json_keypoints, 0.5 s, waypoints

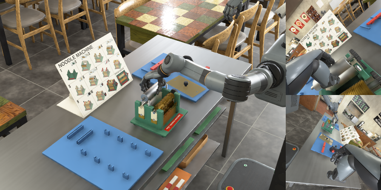R 469 -358 279, -1 -1 -100, 33 94 -1, 31, tips 17 23 123, 26 70 125, 6 70 125, -15 70 121. L 532 387 157, 0 7 -100, -100 -4 -1, 33, tips 17 -22 123, 26 -71 124, 6 -72 125, -15 -72 121. Base. Camera -263 1582 1172, 47 -66 -59, -81 -58 0
{"right": {"points": [469.3, -356.2, 398.6, 460.3, -381.5, 279.0, 477.1, -333.7, 278.3], "thumb": [16.7, 23.2, 123.3], "index": [25.7, 70.4, 124.5], "middle": [5.6, 70.3, 124.7], "ring": [-14.7, 70.4, 121.2]}, "left": {"points": [531.8, 379.1, 276.7, 505.8, 386.3, 156.8, 558.5, 388.3, 157.1], "thumb": [17.0, -22.4, 123.2], "index": [25.8, -71.4, 124.4], "middle": [5.6, -71.9, 124.6], "ring": [-14.8, -72.4, 121.2]}, "base": [0.0, 0.0, 0.000]}

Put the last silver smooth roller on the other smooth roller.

{"right": {"points": [469.1, -357.0, 397.8, 460.1, -382.2, 278.1, 476.9, -334.4, 277.5], "thumb": [16.7, 23.4, 123.3], "index": [25.7, 70.5, 124.0], "middle": [5.6, 69.9, 124.7], "ring": [-14.6, 69.9, 121.2]}, "left": {"points": [531.3, 373.7, 256.3, 511.3, 385.4, 137.0, 549.8, 386.8, 136.9], "thumb": [19.7, -51.9, 113.2], "index": [24.8, -54.6, 119.5], "middle": [5.6, -62.4, 121.9], "ring": [-14.8, -66.8, 120.3]}, "base": [0.0, 0.0, -0.001]}
